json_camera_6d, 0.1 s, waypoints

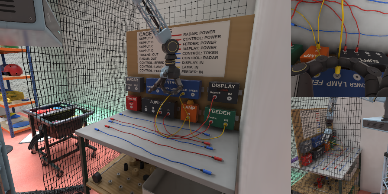R 153 -18 950, 5 95 31, -87 -11 48, 0, tips 0 -15 156, 30 127 155, 0 6 158, -30 126 156. Base. Camera 390, 0 -98 -22
{"arm": {"position": [0.153, -0.018, 0.950], "rotation": [-0.485, 0.296, -0.823, -0.873, -0.108, 0.475], "gripper": 0.000, "thumb": [0.000, -0.015, 0.156], "index": [0.030, 0.127, 0.155], "middle": [0.000, 0.006, 0.158], "ring": [-0.030, 0.126, 0.156]}, "base": [0.000, 0.000, 0.000]}

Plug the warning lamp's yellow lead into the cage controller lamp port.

{"arm": {"position": [0.154, -0.019, 0.953], "rotation": [-0.490, 0.294, -0.820, -0.870, -0.108, 0.481], "gripper": 0.000, "thumb": [0.000, -0.014, 0.156], "index": [0.030, 0.129, 0.153], "middle": [0.000, 0.005, 0.157], "ring": [-0.030, 0.126, 0.156]}, "base": [0.000, 0.000, 0.000]}
